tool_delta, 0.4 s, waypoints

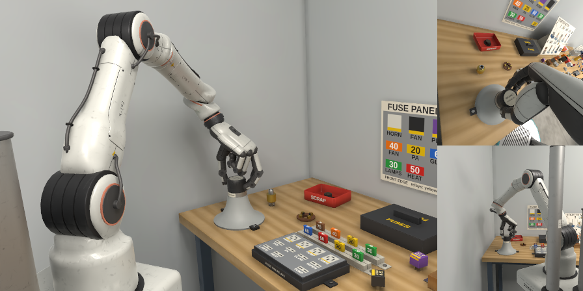R 27 406 1246, -14 99 5, 94 15 -31, 50, tips 22 30 176, 34 102 178, 8 102 177, -14 60 80, -31 59 73. Base. Camera 536, -2 22 97, 100 7 0

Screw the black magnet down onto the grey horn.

R500500501500514597485t503541488i497480495m500482494r500500500l501499501 B500500500
